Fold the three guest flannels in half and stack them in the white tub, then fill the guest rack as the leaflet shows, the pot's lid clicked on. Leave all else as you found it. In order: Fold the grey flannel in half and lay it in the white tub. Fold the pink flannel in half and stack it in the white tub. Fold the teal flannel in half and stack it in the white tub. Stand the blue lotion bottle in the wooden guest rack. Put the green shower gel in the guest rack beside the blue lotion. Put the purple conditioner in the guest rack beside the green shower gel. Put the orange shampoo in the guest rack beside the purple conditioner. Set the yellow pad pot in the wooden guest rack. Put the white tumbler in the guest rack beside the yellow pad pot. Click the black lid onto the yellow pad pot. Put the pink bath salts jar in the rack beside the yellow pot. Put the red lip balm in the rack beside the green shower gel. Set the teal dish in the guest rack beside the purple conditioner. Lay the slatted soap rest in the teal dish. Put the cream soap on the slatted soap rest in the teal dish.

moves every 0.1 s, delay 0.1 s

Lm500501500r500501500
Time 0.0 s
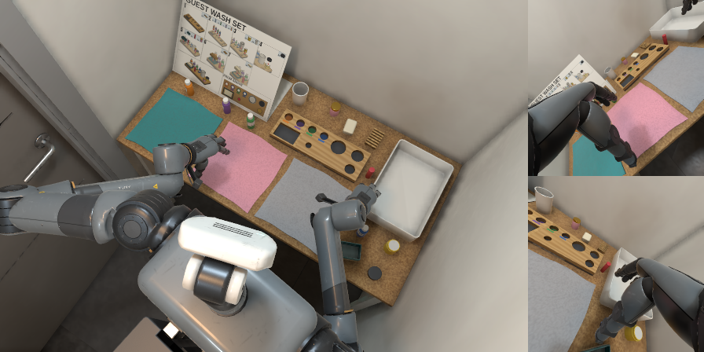C570 R563812344501600500564499577096t517487622i529606624m506607625r482607621e544776235 L457799371501600501436501423096t517513622i529394623m506393625r482393621e369718309

L504501499t500495502i499506501m500506500r501506500
L510503498t500489502i499511501m500512500r501512500
L518505496500501500500i499511501m500512500r501512500
L524507494t500489500i499512500m500512500r501512500
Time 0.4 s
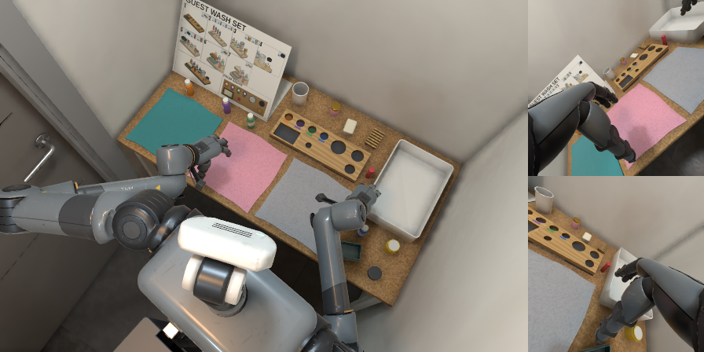C570 R563812344501600500564499577096t517487622i529606624m506607625r482607621e544776235 L461800370501600501436501424083t517504624i528404625m506404625r483404621e371722310

L530508493500501500500t500491500i500505500m500505500r500505500
L534510492500501500500t500497500i500504500m500505500r500505500
L536510492500501500500t500499500i500499500m500501500
L537510492499502500500t500492500i500505500m500503500
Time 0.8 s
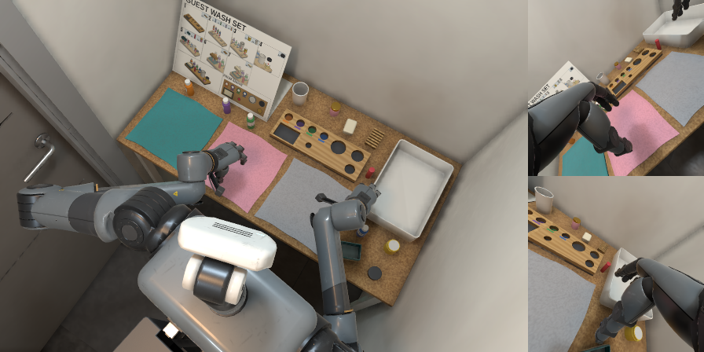C570 R563812344501600500564499577096t517487622i529606624m506607625r482607621e544776235 L475804367500600501435501424070t517497624i527410625m506410625r484411621e377736316

L536510492t500499500i500502500
L536510491500501500500t500494500i500504500m500503500e524531513
L534510492500501500500t500501500i500499500m500501500
L529508493
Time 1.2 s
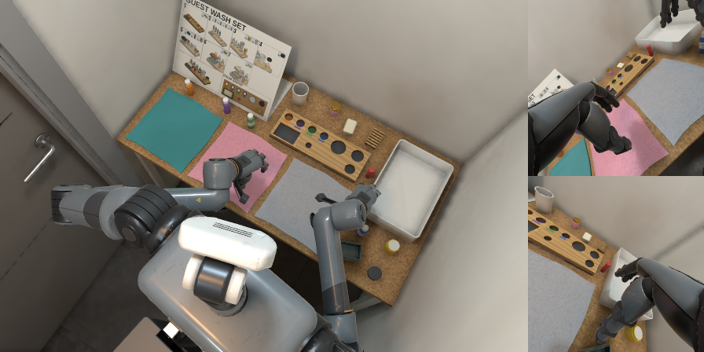C570 R563813344501600500564499577096t517487622i529606624m506607625r482607621e544776235 L489808363500600500433500425063t517492624i527414625m506413625r484412621e385747321

L522506495500501499500i500499500
L515504496
L509502497500501500500
hold
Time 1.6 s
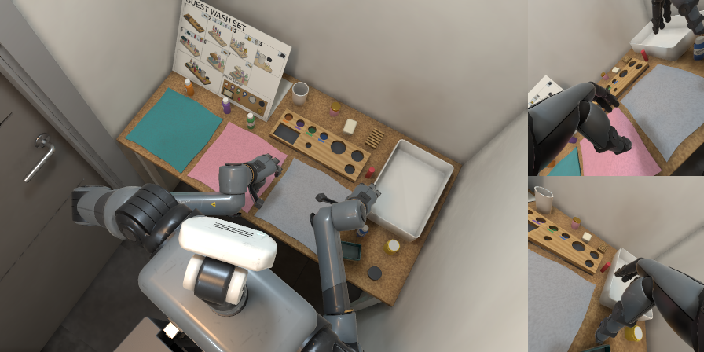C570 R563812344500600500564499577096t517487622i529606624m506607625r482607621e544776235 L497811361500600500433500426064t517493624i527413625m506413625r484412621e393755323

hold
hold
hold
B500500501
B500500506
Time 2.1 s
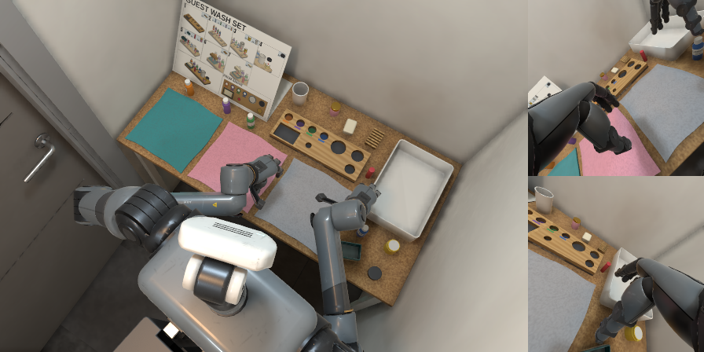C570 R563812344500600500564499577096t517487622i529606624m506607625r482607621e544776235 L498811361500600500432500426064t517493624i527413625m506413625r484412621e393755323

B500500515
B500500526
L499500501 B500500536
B500500545
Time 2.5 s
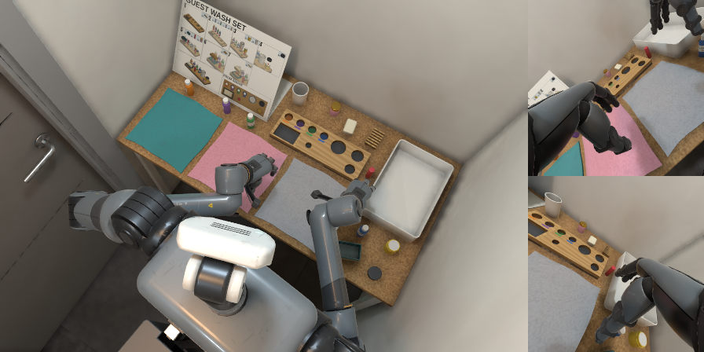C570 R557813350500600500558499581096t517487622i529606624m506607625r482607621e545776240 L491811363500600500437500422064t517493624i527413625m506413625r484412621e389755317

R499500501 L499500500 B500500553
B500500560
R499499500 B500500566
L499500500 B500500571
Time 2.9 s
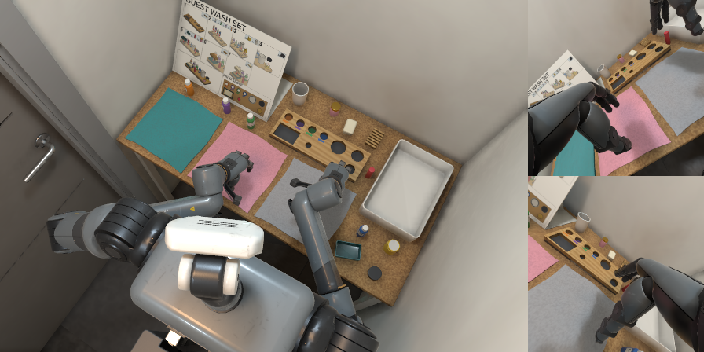C570 R539812364500600501543499590096t517487622i529606624m506607625r482607621e546776253 L471811364500600500452500412064t517493624i527413625m506413625r484412621e379755302

R499500500 B500500576
B500500579
B500500581
B500500582
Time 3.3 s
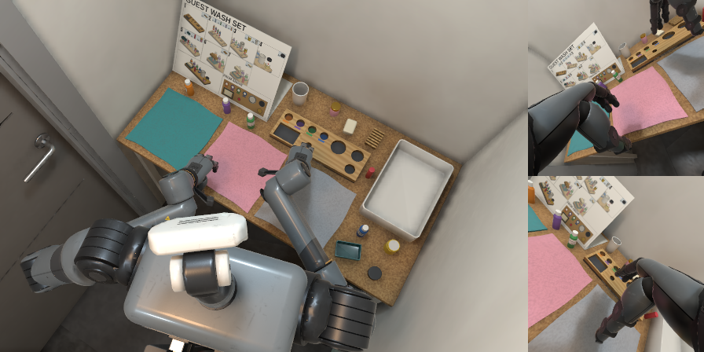C570 R511812376500600501521499598096t517487622i529606624m506607625r482607621e545776270 L446811360500600500474500404064t517493624i527413625m506413625r484412621e371755278

B500500581
B500500579
B500500575
B500500570
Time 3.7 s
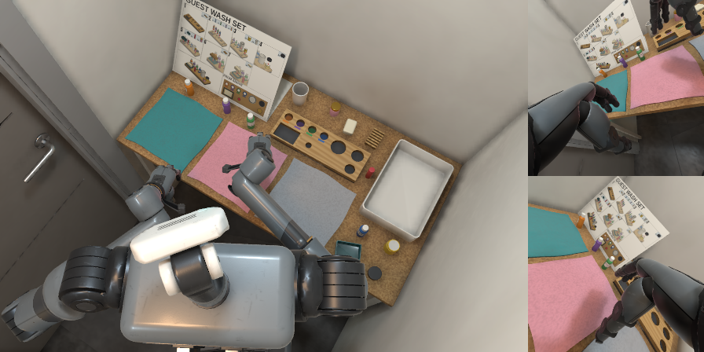C570 R482812381500600501497499600096t517487622i529606624m506607625r482607621e539776286 L421811351500600500497500400064t517493624i527413625m506413625r484412621e368755253

B500500564
B500500558
B500500550
R501500500 B500500541
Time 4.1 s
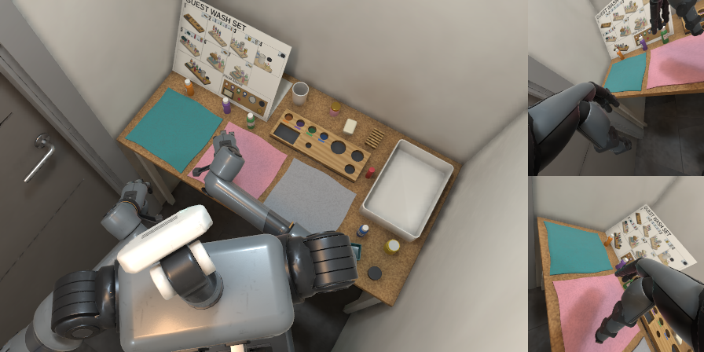C570 R461812381500600501481499598096t517487622i529606624m506607625r482607621e534776295 L407811341500600500513500401064t517493624i527413625m506413625r484412621e369755238

L501499500 B500500531
B500500522
R502500500 L501500501 B500500512
L501500501 B503500504
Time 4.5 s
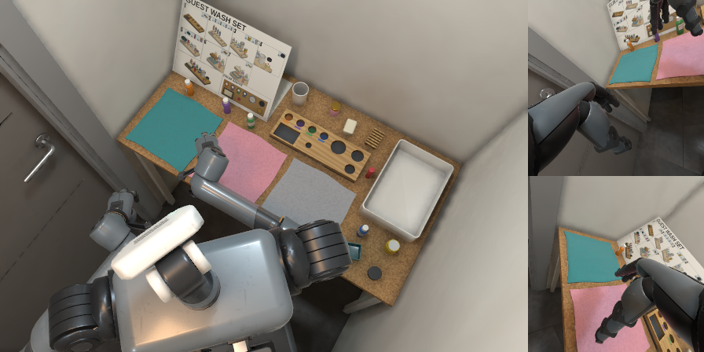C570 R451812379500600501473499596096t517487622i529606624m506607625r482607621e529776301 L399811335500600500522500402064t517493624i527413625m506413625r484412621e371755228

L501500501 B513500499
B527500499
B541500499
B551500499
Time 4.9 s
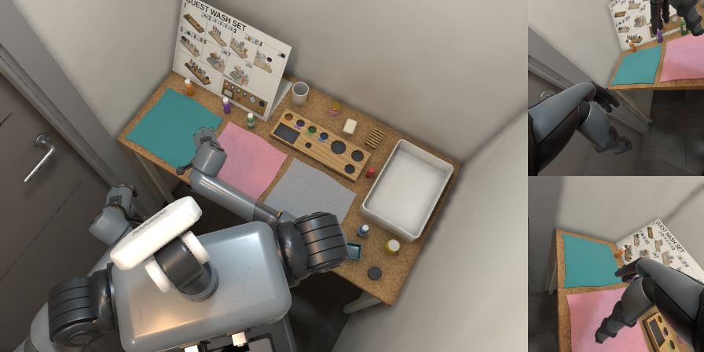C570 R448812388500600501473499596096t517487622i529606624m506607625r482607621e527776311 L397810344500600501522501402064t517493624i527413625m506413625r484412621e369755237

B557500499
B557500499
B553500500
B545500500
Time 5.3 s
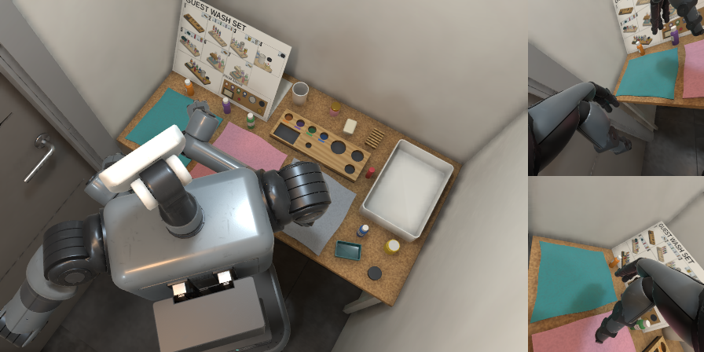C570 R442813411500600500473500596096t517487622i529606623m506607625r482607621e522776329 L391811367500600500522500402064t517493624i527413625m506413625r484412621e364755256

B533500500
B518500500
B505500498
B500500492
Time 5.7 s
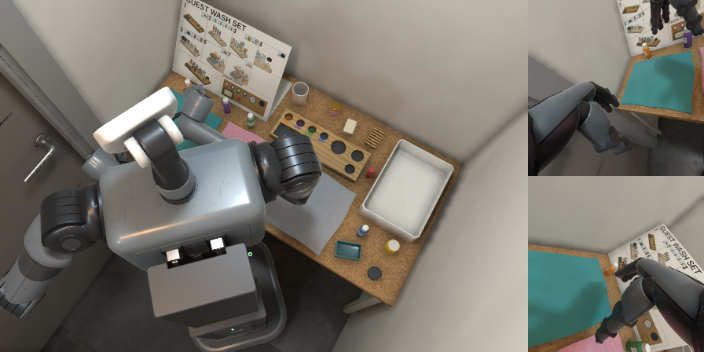C570 R439813423500600500473500596096t517487622i529606623m506607625r482607621e518776344 L388811379500600499522499402064t517493624i527413625m506413625r484412621e360755270

B499500483
B499500472
R501502503 B500500463
L501501503 B500500454
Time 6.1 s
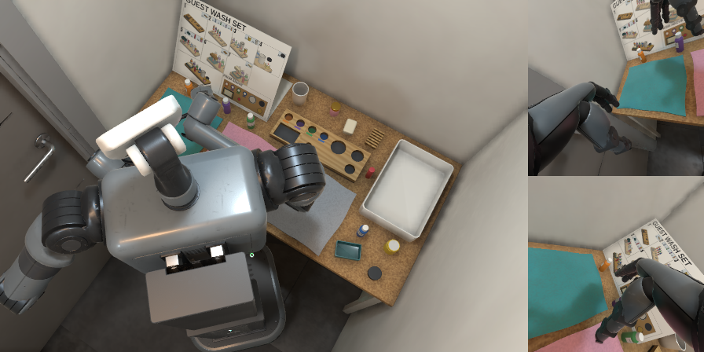C570 R447812422500600501479499598096t517487622i529606623m506607625r482607621e520776341 L393811381500600500516500401064t517493624i527413625m506413625r484412621e359755274

R501500501 B500500447
B500500441
B500500436
R501500500 B500500430
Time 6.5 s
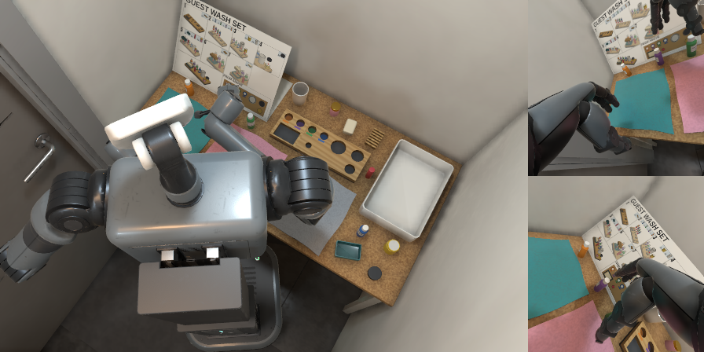C570 R468812423500600501495499600096t517487622i529606623m506607625r482607621e526776332 L408811392500600500500500400064t517493624i527413625m506413625r484412621e357756291

L500500501 B500500425
B500500421
B500500419
B500500417
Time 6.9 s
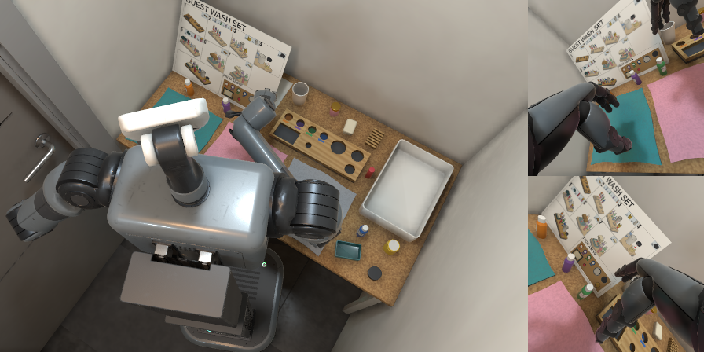C570 R500813418500600500520500598096t517487622i529606623m506607625r482607621e533776312 L434811403500600500474500403064t517493624i527413625m506413625r484412621e359756320

B500500417
B500500418
B500500421
B500500424
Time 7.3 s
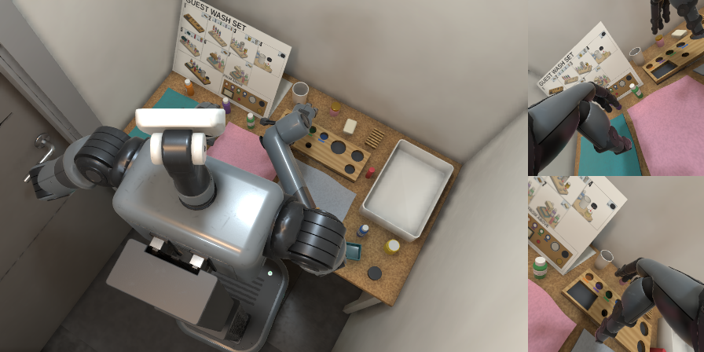C570 R528813405500600500544499590096t517487622i529606623m506607625r482607621e535776294 L460811406500600500451500413064t517493624i527413625m506413625r484412621e368756344

B500500428
B500500432
B500500439
B500500446
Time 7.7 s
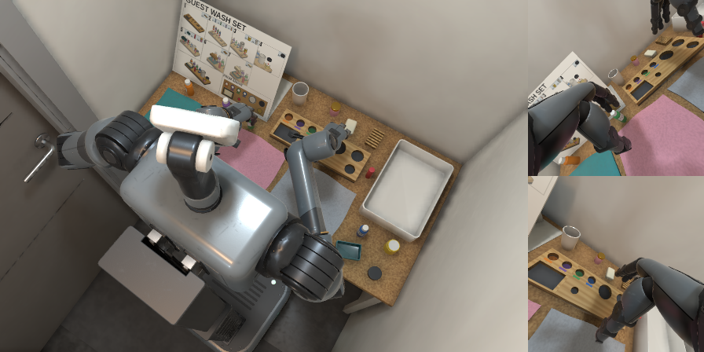C570 R549813389500600500561499579096t517487622i529606623m506607625r482607621e533776280 L483811404500600500435500424064t517493624i527413625m506413625r484412621e380756363

B500500454
B500500462
R499499500 B500500471
R499499501 L499500500 B500500480
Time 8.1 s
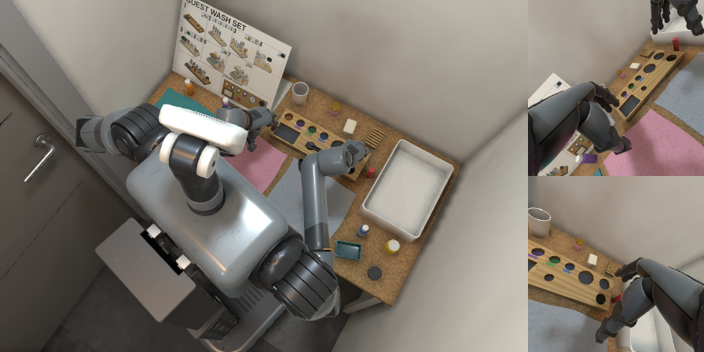C570 R559813379500600500569499572096t517487622i529606623m506607625r482607621e531776273 L495811401500600500427500432064t517493624i527413625m506413625r484412621e387756371

R499500501 B500500489
R499500501
L499500501
hold
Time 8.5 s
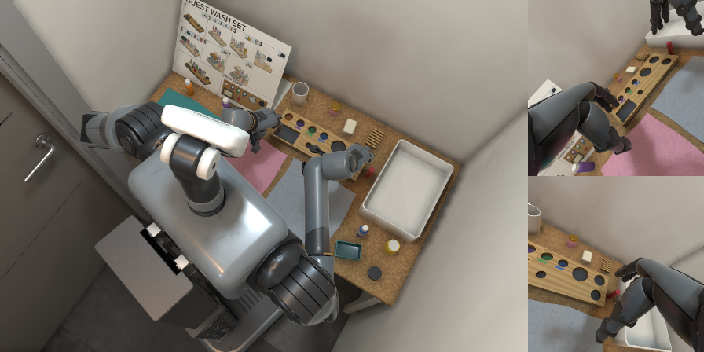C570 R561812376500600500572499570096t517487622i529606623m506607625r482607621e530776270 L497811400500600500425500434064t517493624i527413625m506413625r484412621e390755374

hold
hold
R498503496500498500500t500502501i500498501m500498500r500498500 L503503495
R496507491500496500500t500507502i499493501m500492500r501492500 L506507489500499500500
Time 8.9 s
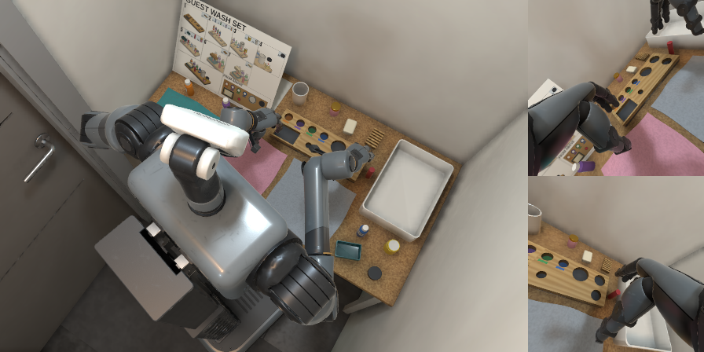C570 R561812376501600500571499570096t517487622i529606624m506607625r482607621e530776270 L497811400500600500425500434064t517493624i527413625m506413625r484412621e389755373

R494511485500494500500t500511501i499489501m500488500r501488500 L510511483500498500500
R493513480500492500500t500511501i499488500m500488500r501489500 L512514478500497500500
R491516477500490500500t500512500i499489500m500488500r501488500 L515517474500497500500
R490518476500489501500t500504500i500498500m500498500r501494500 L516519472500497500500
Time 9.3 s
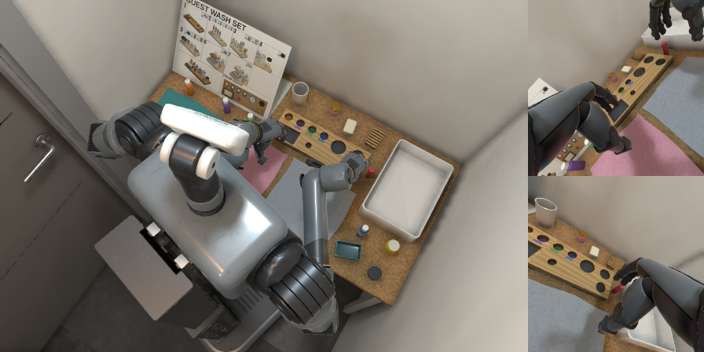C570 R558817370501600500564499577078t517499624i528593625m506594625r483594621e529776263 L502817393500600500427500432064t517493624i527413625m506413625r484412621e393761369

R490519475500489501500t500516501i499491501m500495500r500495500 L517520472500497500500
R490519475500489500500t500503500i500498500 L517520471500497499500
R490519475500490500500t500512500i500493500m500495500 L517520471500497499500e518513483
R490520476500490501500t500496499i500502499m500499500 L516520472500497500500e518511485
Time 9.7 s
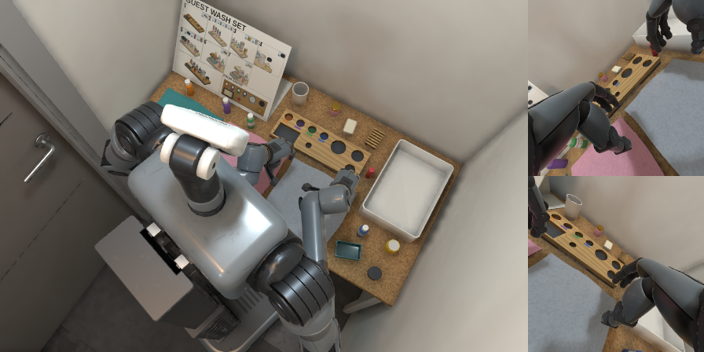C570 R553826359501600500550499587061t517510624i527586625m506588625r484588621e530773250 L509825380500600500430500428064t517493624i527413625m506413625r484412621e401768360

R491522478500490501500 L514522475500497500500e518510486
R493523481500492500500 L513524478500497500500
R495523486500495500500i500501500 L510524483
R496522491500497500500 L507521488500499499500
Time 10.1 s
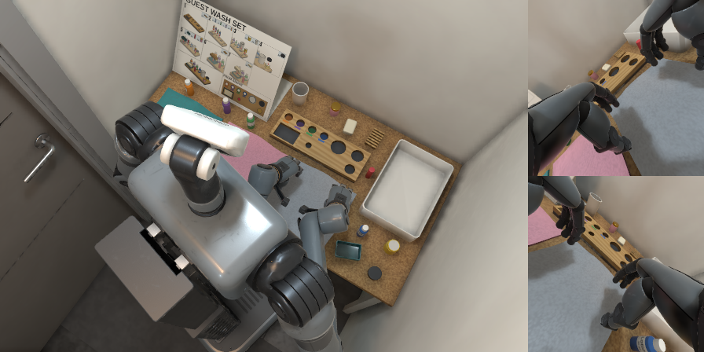C570 R550835350500600500538500592064t517507623i527588624m506588625r484588621e531770240 L515835370499600500434500425064t517493624i527413625m506413625r484412621e409772354

R498517495 L504517493
R499512497500499500500 L502512496
R500506498 L501506498
R500502499
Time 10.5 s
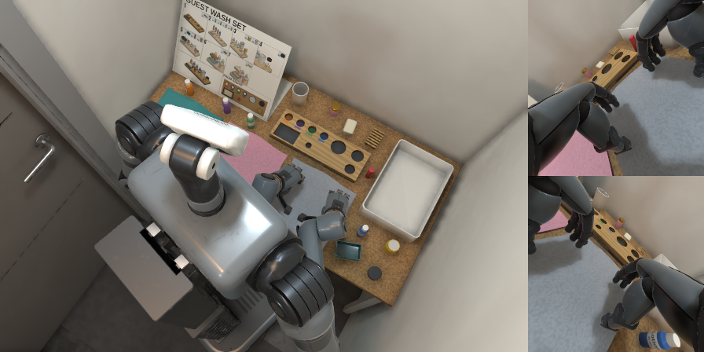C570 R549842348500600500536500593065t517506623i527588625m506588625r484588621e529769239 L517842367500600500434500425064t517493624i527413625m506413625r484412621e413774351

hold
hold
R500501501 L500501500
R500505501 L500505500
R500509500 L500510500
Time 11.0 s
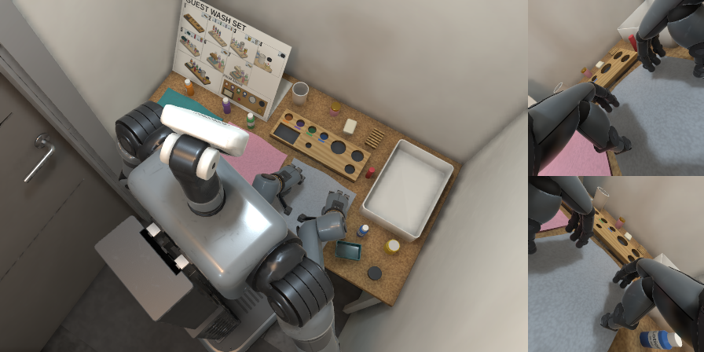C570 R549843348500600500536500593065t517506623i527588625m506588625r484588621e529770240 L517843367500600500434500425064t517493624i527413625m506413625r484412621e413774351

R500512500 L500512500
R500512500 L500512500
R500512500 L500512500
R500511500 L500511501
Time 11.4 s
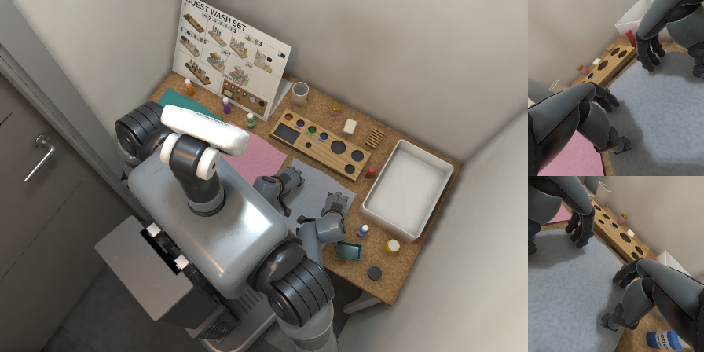C570 R549848348500600500536500593065t517506623i527588625m506588625r484588621e528771241 L517848367500600500434500425064t517493624i527413625m506413625r484412621e414774351

R500508500 L500508501
R500506500 L500505500
R500505499
R500504499 L500504500
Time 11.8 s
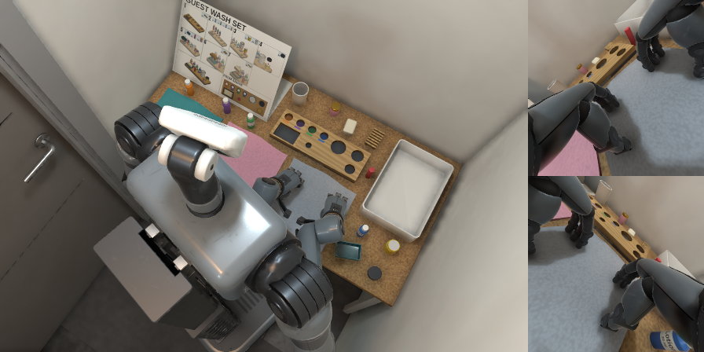C570 R549849348501600501536499593065t517505623i527587625m506587624r484588621e527771242 L517850367501600501434501425064t517494624i527413625m506413624r484412621e415774351

R500504499499500501500 L500503500m500499501
R500503499 Li500499500
Lm500498501
Lt500500499m500498500
Rm500501501
